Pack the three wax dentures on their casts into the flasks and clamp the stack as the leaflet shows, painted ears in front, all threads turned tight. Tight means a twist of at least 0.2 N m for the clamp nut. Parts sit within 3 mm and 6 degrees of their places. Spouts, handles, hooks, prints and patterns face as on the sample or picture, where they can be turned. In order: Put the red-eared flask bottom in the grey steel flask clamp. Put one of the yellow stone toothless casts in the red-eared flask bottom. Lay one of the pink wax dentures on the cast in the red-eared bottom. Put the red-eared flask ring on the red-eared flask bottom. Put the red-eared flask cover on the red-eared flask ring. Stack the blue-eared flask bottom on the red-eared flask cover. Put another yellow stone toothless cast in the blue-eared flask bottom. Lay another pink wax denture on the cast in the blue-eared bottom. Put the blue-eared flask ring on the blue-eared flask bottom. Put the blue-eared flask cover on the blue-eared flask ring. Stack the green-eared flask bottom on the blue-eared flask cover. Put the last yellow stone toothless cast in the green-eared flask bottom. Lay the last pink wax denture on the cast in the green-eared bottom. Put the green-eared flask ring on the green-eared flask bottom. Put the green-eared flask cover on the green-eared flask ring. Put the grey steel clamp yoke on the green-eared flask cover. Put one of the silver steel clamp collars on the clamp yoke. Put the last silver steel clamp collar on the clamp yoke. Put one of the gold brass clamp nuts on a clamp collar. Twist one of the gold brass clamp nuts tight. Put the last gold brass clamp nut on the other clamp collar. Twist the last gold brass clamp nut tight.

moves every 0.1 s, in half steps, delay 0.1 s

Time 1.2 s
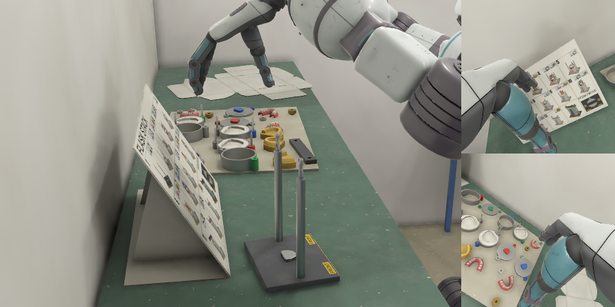C521 R532579730500600500401500489119t521486652i530630654m506630655e638599762 L501580557500600500599500511119t522514652i530370654m506370654e579570467

hold
R500496500 L500496500e496506502
R502486500e502486500 L502486500e488514508
R502474500e504474500 L502474502e484514512
R502462500e506460500 L502460502e482508516
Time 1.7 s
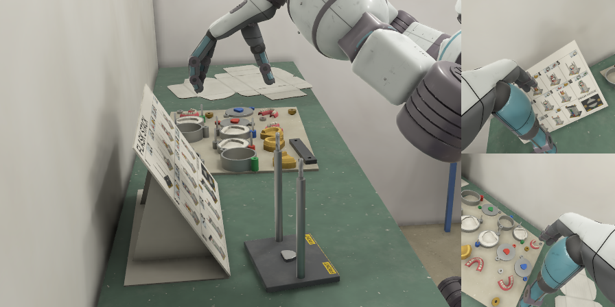C521 R532577730500600500401500489119t521486652i530630654m506630655e638598762 L501578557500600500599500511119t522514652i530370654m506370654e578571468

R502452500500500502500e510446502 L502450500e484496518
R502446500e512438502 L502446500e488486518
R500452500e510440500 L500452500e492480516
R498452500e508442500 L500454500e494476514
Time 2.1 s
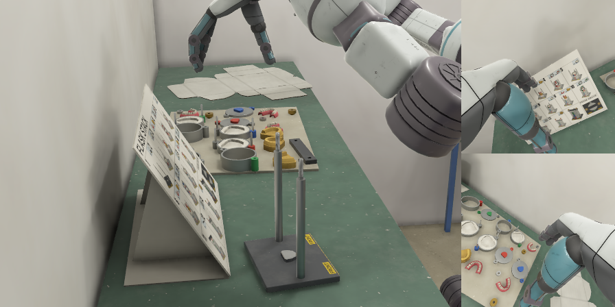C521 R532566730499600500401499489119t521486652i530630654m506630655e640587762 L502567557500600500599500511119t522514652i530370654m506370654e575570472

R498452500e510442500 L498454500e494476514
R500454500e510442500 L500454502e494472512
R500458500e512446502 L500458500500500502500e496474510
R500460500e510450502 L500458500e496474508
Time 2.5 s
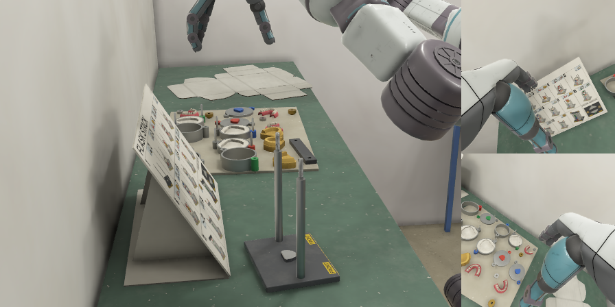C521 R532556730499600500401499489119t521486652i530630654m506630655e642574762 L502557557500600500599500511119t522514652i530370654m506370654e574565475

R500454500e508446500 L500454500e496472512
R500458500e508450500 L500460500e496474514
R500462500e510452500 L500462500e498474514
R500460500e510448500 L500460502e498472512
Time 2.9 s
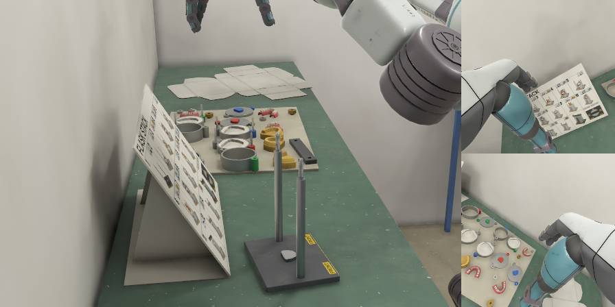C521 R532547730499600500401499489119t521486652i530630654m506630655e644563762 L502548557500600500599500511119t522514652i530370654m506370654e573559477

R500460500e510450500 L500460500e498474514
R500460500e510446500 L500460500e496476514
R500464500e512450500 L500464500e498478514
R498470500e510452500 L498470500e496484516
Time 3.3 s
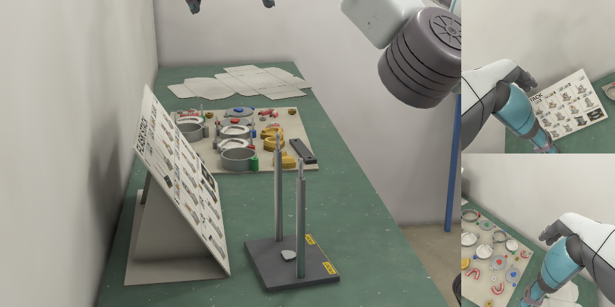C521 R532539730499600500401499489119t521486652i530630654m506630655e646551762 L502539557500600500599500511119t522514652i530370654m506370654e573554479

R498474500e508460502 L498476500e498490516
R496488500500500498500e506472502 L498492500498500498500e496502516
Re502488500 L498502500e496510512
R498506500 Le496512506
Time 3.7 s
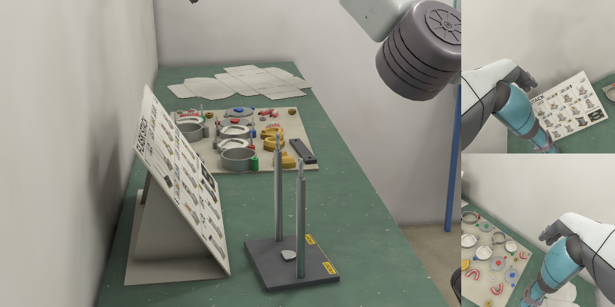C521 R532535730500600500401500489119t521486652i530630654m506630655e648542762 L502536557500600500599500511119t522514652i530370654m506370654e572552483

hold
L500494500500500500500
R502496500 L502496500
B500501500
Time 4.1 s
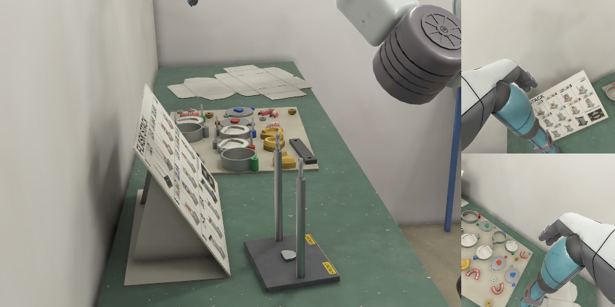C521 R532535730500600500401500489119t521486652i530630654m506630655e648543762 L501536557501600500599499511119t522514652i530370654m506370654e572554483

B502505499
B505510497
B508517496
B510523495
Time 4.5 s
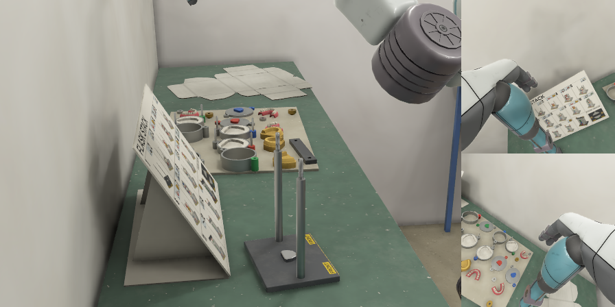C521 R532535728500600500401500490119t521486652i530630654m506630655e648542761 L500536556500600499599500510119t522514652i530370654m506370654e571553482

B513528494
B515531492
B516534491
B516535491
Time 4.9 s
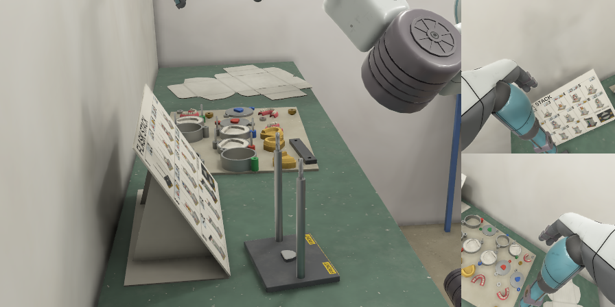C521 R530535718500600500400500492119t521486652i530630654m506630655e647543750 L495536546501600500600500508119t522514652i530370654m506370654e565553472

B516536491
B516535492
B515534492
B514531493
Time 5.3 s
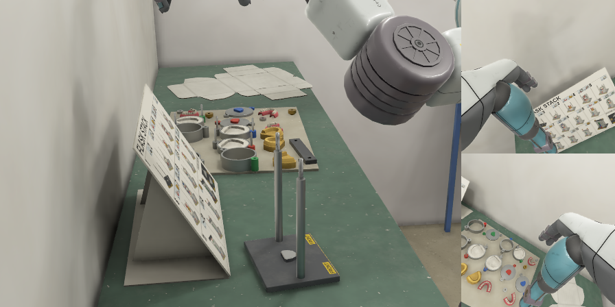C521 R528535706500600500400500494119t521486652i530630654m506630655e646543735 L489536536501600500600499506119t522514652i530370654m506370654e556553460

B512526493
B510521495
B507516496
B505510498
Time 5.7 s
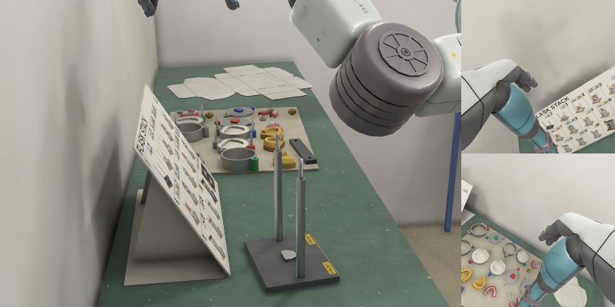C521 R526535698500600500400500496119t521486652i530630654m506630655e645542724 L484536528501600500600499504119t522514652i530370654m506370654e550553450

hold
hold
hold
hold
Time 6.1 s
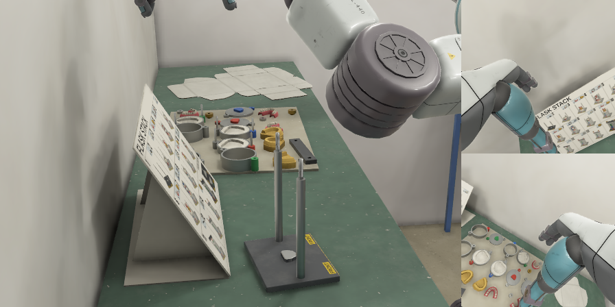C521 R526535697500600500400500496119t521486652i530630654m506630655e644542721 L483536527501600500600499504119t522514652i530370654m506370654e548553448

hold
hold
L505504487e510490479
L514508475e525480449
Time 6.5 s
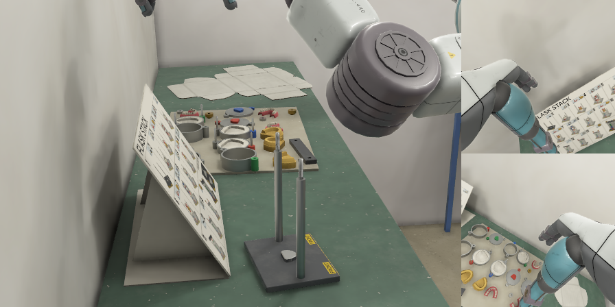C521 R526535697500600500400500496119t521486652i530630654m506630655e644542721 L483536527501600500600499504119t522514652i530370654m506370654e548553448

L527512451502504500500e546474415
L539518428502506500500e567468389
L547524409504512502500e588472373
L553528400506516501500e593500378
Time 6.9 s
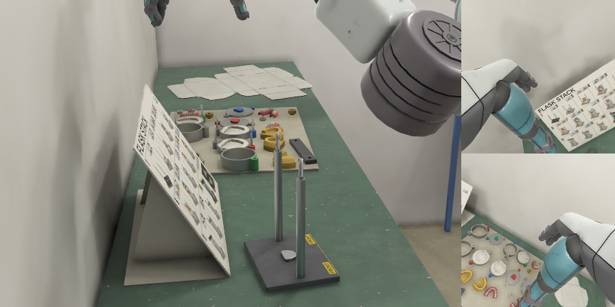C521 R526535697500600500400500496119t521486652i530630654m506630655e644543721 L490540516500600499600500501119t522514652i530370654m506370654e557548433

L552530398508522499500
L551532401508524499500
L551530403508526501500
L553530402508526501500e598556418
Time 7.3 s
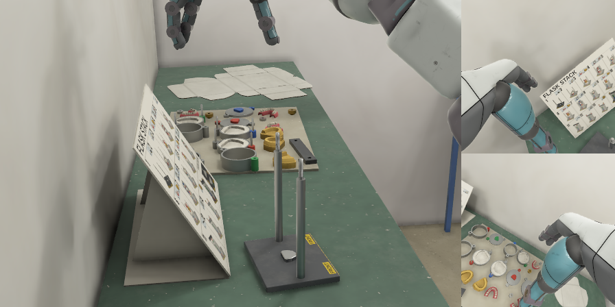C521 R526535697500600500400500496119t521486652i530630654m506630655e644543721 L501546495499600504599501485119t522514652i530370654m506370654e576552409

L555528400508526501500e609548421
L552530398508526501500
L550530399508526503500
L551538401506526503500
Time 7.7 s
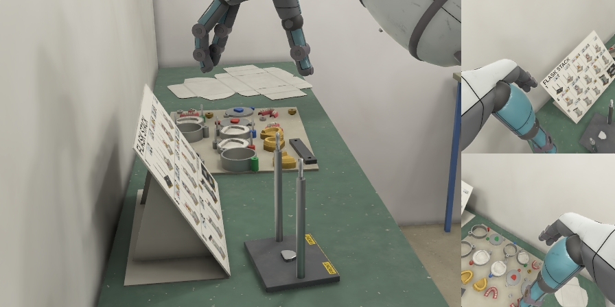C521 R526535697500600500400500496119t521486652i530630654m506630655e644543721 L512553475498600510594505466119t522514652i530370654m506370654e599562392

L551542403506526503500
L549546405506526503500
L549548407508524503500
L549552409506524503500
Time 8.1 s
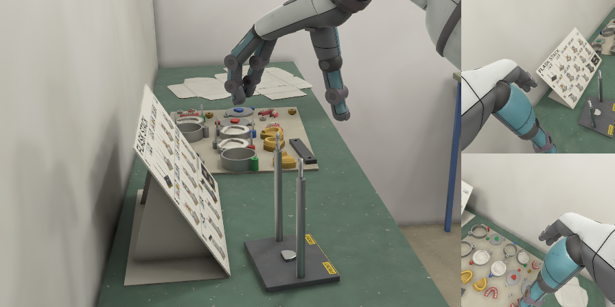C521 R526535697500600500400500496119t521486652i530630654m506630655e644543721 L522562455497599515585510449119t522514652i530370654m506370654e627564381

L548558411506524503500
L546562413506524503500
L542566415506522503500
L542570417504518504500
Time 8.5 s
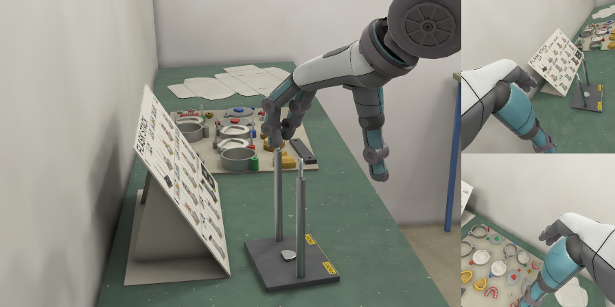C521 R526535697500600500400500496119t521486652i530630654m506630655e644543721 L533574437497598520575516435119t522514652i530370654m506370654e653556377

L539568426502514504500e565464504
L534562436500508502500e545480504
L524546455500504500500e528488503
L513528471
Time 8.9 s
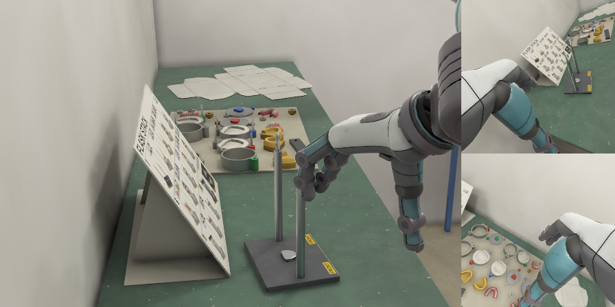C521 R526535697500600500400500496119t521486652i530630654m506630655e644543721 L540587423496597523568519429119t522514652i530370654m506370654e667549378

L507516487
L502504498
hold
hold
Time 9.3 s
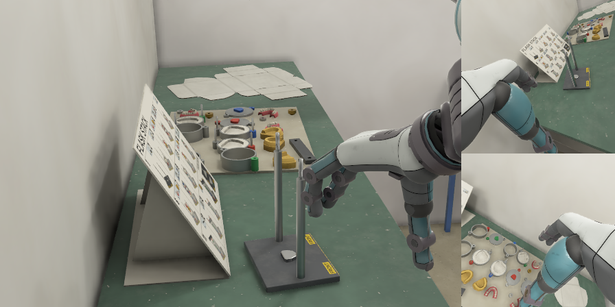C521 R526535697500600500400500496119t521486652i530630654m506630655e644542721 L541590420497597523568519429119t522514652i530370654m506370654e669547378

hold
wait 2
R498502500
R498506500
R496510500
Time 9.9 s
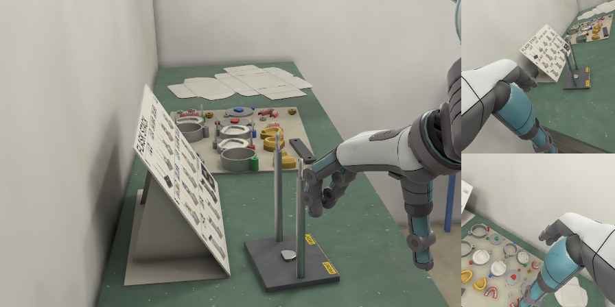C521 R526535697500600500400500496119t521486652i530630654m506630655e644542721 L541590420497597523568519429119t522514652i530370654m506370654e669547378

R494514501500498500500
R494518501e504506502
R492522499498496500500e506506501
R490524499498496500500e502510502
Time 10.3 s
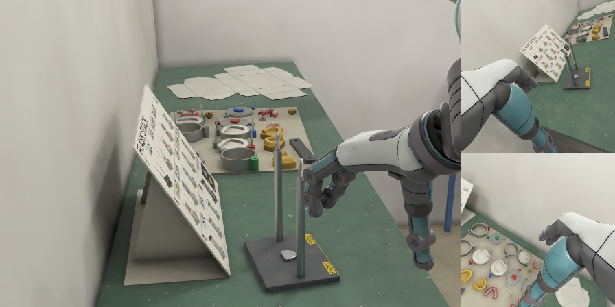C521 R524538697500600500400500495119t521486652i530630654m506630655e644544721 L541590420497597523568519429119t522514652i530370654m506370654e669547378

R490532499498496498500e496510500
R488532497500496500500e496510500
R485540495500496500500e496514500
R483538494498494500500e498518502
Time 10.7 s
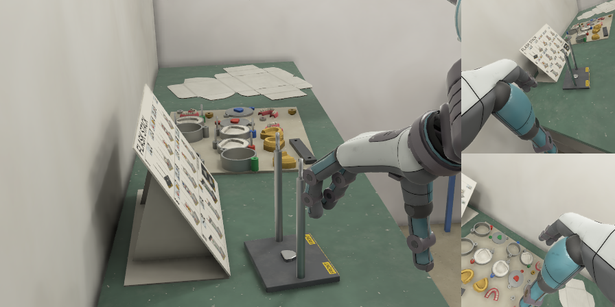C521 R522545696501600499400501492119t521486652i530630654m506630655e644546722 L541590420497597523568519429119t522514652i530370654m506370654e669547378

R483544492498494500500e496520502
R481546492498492500500e492518501 L500498500
R481552488498492498500e492520501
R479552486498492500500e490518503
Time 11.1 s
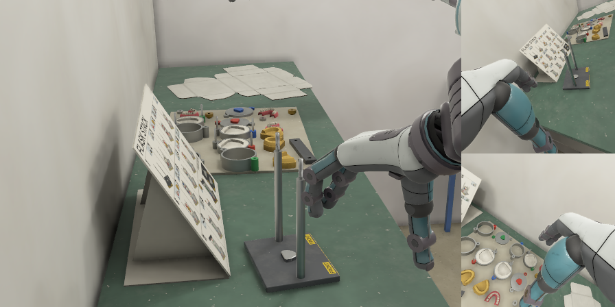C521 R518555695501600498401501487119t521486652i530630654m506630655e643549722 L542590420497597522568519429119t522514652i530370654m506370654e669547378

R478552482498492500500e492518501
R478554480498492500500e492516499
R478556478498490500500
R477558474498490500500
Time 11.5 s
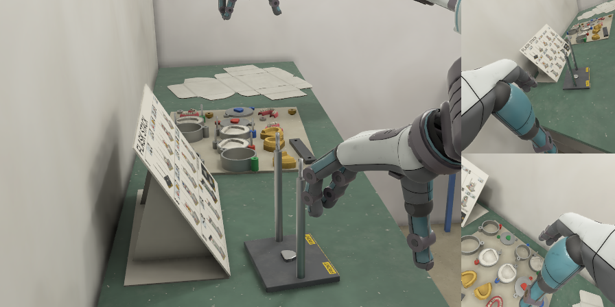C521 R514566691502600497402501481119t521486652i530630654m506630655e641553722 L541590420497597522568519429119t522514652i530370654m506370654e669547378

R477558470498490500500e488512499 Le500500502
R477558468498488500500e490506499 Le500500502
R479554466498488502500e488508501
R478562462500488502500e484516500
